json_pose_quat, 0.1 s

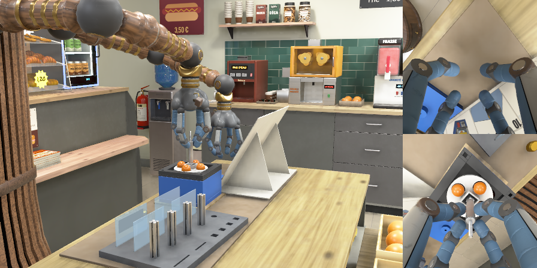R 647 -50 206, 0 0 -100, -93 37 0, 26, tips 0 -23 179, 23 0 179, 0 23 179, -23 0 179. L 721 331 86, 0 0 -100, 27 96 -1, 54, tips 0 36 179, 37 0 179, 0 -37 179, -36 0 179. Base. Camera 890 -1460 493, -14 97 -18, 99 14 -1
{"right": {"position": [0.647, -0.050, 0.206], "rotation": [0.002, 0.561, -0.828, 0.000], "gripper": 0.026, "thumb": [0.000, -0.023, 0.179], "index": [0.023, 0.000, 0.179], "middle": [0.000, 0.023, 0.179], "ring": [-0.023, 0.000, 0.179]}, "left": {"position": [0.721, 0.331, 0.086], "rotation": [0.002, -0.136, -0.991, 0.003], "gripper": 0.054, "thumb": [0.000, 0.036, 0.179], "index": [0.037, 0.000, 0.179], "middle": [0.000, -0.037, 0.179], "ring": [-0.036, 0.000, 0.179]}, "base": [0.000, 0.000, 0.000]}

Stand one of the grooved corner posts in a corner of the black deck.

{"right": {"rotation": [0.003, 0.715, -0.699, 0.001], "middle": [0.000, 0.022, 0.179]}, "left": {"position": [0.721, 0.332, 0.087], "thumb": [0.000, 0.037, 0.179], "index": [0.037, 0.000, 0.178], "middle": [0.000, -0.036, 0.178], "ring": [-0.036, 0.000, 0.178]}}
